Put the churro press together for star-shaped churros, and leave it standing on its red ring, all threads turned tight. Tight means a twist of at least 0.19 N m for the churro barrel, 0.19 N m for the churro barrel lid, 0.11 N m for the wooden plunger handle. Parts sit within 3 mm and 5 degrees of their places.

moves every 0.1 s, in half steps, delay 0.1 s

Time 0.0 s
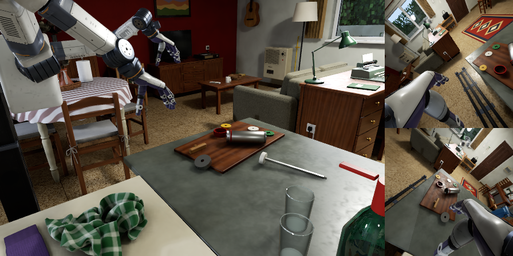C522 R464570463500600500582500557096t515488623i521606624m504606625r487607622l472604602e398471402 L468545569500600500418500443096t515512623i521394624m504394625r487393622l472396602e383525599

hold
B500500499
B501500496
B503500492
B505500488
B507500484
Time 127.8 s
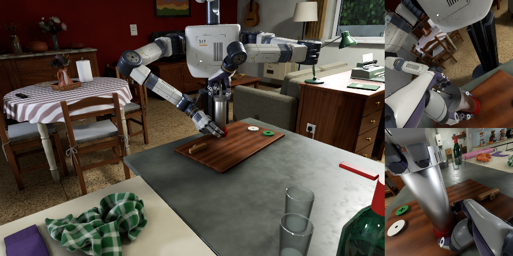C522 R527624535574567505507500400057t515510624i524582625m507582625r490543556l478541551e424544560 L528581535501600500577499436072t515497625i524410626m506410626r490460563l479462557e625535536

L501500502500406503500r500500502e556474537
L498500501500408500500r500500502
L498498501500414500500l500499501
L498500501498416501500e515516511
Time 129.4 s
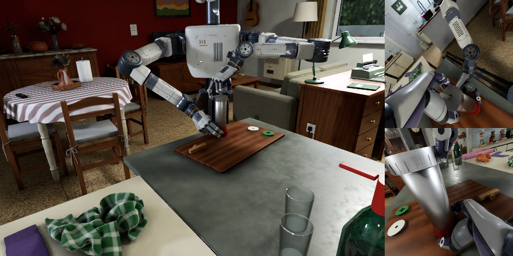C522 R527623535574567505507500400057t515510624i524582625m506582625r490543556l478541551e424544560 L529581536501600500597499523063t515494625i524417626m506416625r490460566l478461560e634535542

L499500498501592502500t501473497i499511499m500512498
L499500498500594500500i499513499m500512498r500500497
Rt503544488i498477496 L500500500500598500500t501474496i499516498m500515497r500500497l501500497
L498500501500598500500r500500497e431510461
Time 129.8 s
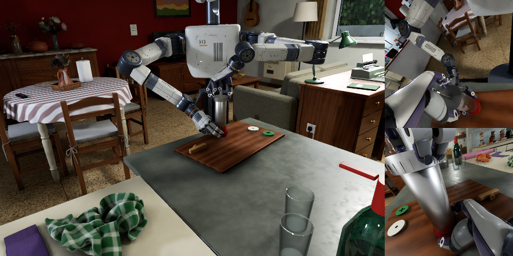C522 R527624535574567505507500400057t515510624i524582625m506582625r490543556l478541551e424544560 L529581535500600499587499450058t515490625i524417626m506417625r490460563l479461557e625538536

L498500501500598500500i499515498r500500497
L500500500500598500500r500500497l500500498
L500500500502596499500e419500468
L500500500502596499500
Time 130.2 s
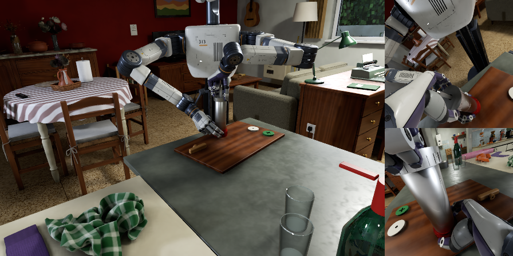C522 R527624535574567505507500400057t515510624i524582625m506582625r490543556l478541551e424544560 L528581536500600500541500409057t515490625i524418625m506418625r490461560l479461554e613539530

L500500500500590500500r500499498l500499498e424484477
L498500501500558500500
hold
Lr499499499l500499499
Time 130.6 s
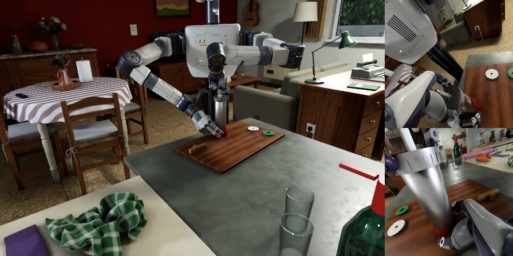C522 R527624535574567505507500400057t515510624i524582625m506582625r490543556l478541551e424544560 L528581536499600500482500402057t515490625i524418625m506418625r491460557l479460552e599537526

hold
hold
Lt502473495r500498499l500499500
Rt502544488 Lt501486499i499507500m500507499r500499500
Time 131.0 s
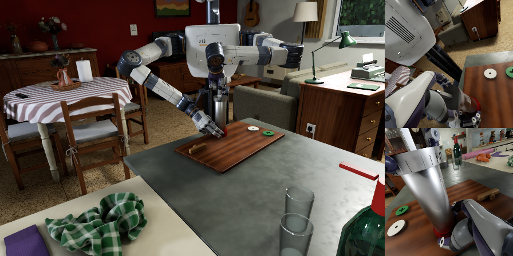C522 R527624535574567505507500400057t515510624i524582625m506582625r490543556l478541551e424544560 L528581536500600500482500402057t515490625i524418625m506418625r490459556l478459551e599537526

L500500497502502499500t500500501i500501500m500501500r500501500l500501500
Lt500502500i500498500m500498500l500501500
Lt500504500i500496500m500496500r500501500
L500500500499480498500t500505500i500493500m500492500r500500502l501500501e518494503
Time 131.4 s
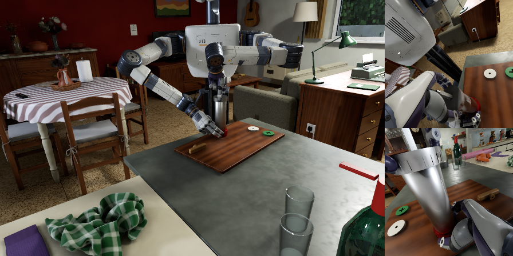C522 R527623535574567505507500400057t515510624i524582625m506582625r490543556l478541551e424543560 L528581535500600500481500402061t515493625i524417626m506417625r490459556l478459551e598537526

L500500500499442498500t500504500i500493500m500493500r500501504l501502503
L502500499500414500500t500502500i500497500r500500507l501501505
L503502500501404502500m500499500e585504528
L501500502501402502500m500501500r500500503l500500502
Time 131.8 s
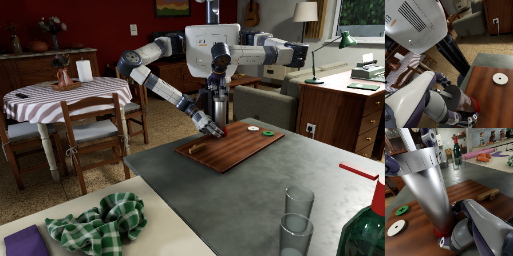C522 R527624535574567505507500400057t515510624i524582625m506582625r490543556l478541551e424544560 L528581535501600500525500403073t515497625i524409626m506409625r490460562l479461555e611537529

L500500500500402500500r500500502l500500502e585494537
L500500500498404501500r500500502
L500500500500404503500l500500502e576482541
L500498500500404503500r500500502l500500502
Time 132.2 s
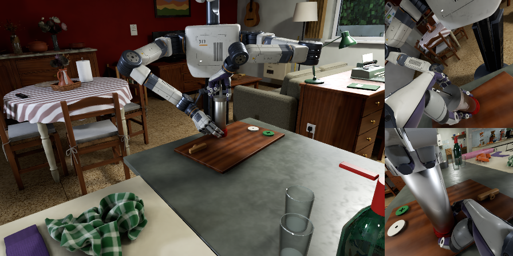C522 R527624535574567505507500400057t515510624i524582625m506582625r490543556l478541551e424544560 L528581535501600500582499443072t515497625i524410626m506410625r490460565l478461557e627535537

L500498500498410501500
L498498501498412501500
L500500503501414502500l501500501
L500500503501416502500t500497500i500504500m500505500e506528508
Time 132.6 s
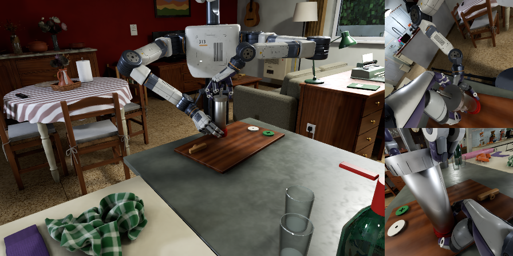C522 R527623535574567505507500400057t515510624i524582625m506582625r490543556l478541551e424544560 L528581535501600500600499498072t515497625i524410626m506410625r490460566l478461559e634532541

L500500500500414500500
L499500498498412501500i500504500m500505500
L499498498498440501500t500497500i500504500m500505500
Lt500497500i500504500m500505500
